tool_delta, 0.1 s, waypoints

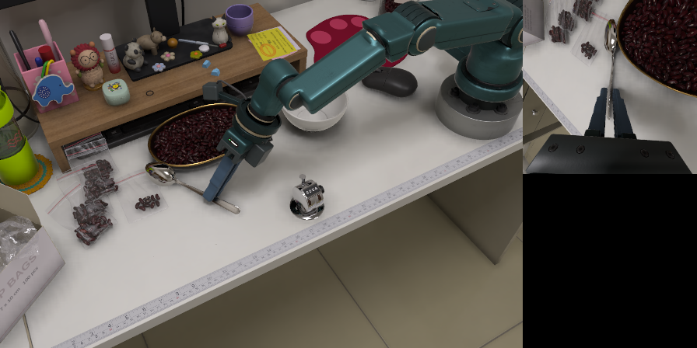R -90 651 525, -47 87 -15, 48 39 79, 10. Camera 670, -1 76 65, 100 2 0

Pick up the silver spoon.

R500500502501500501490
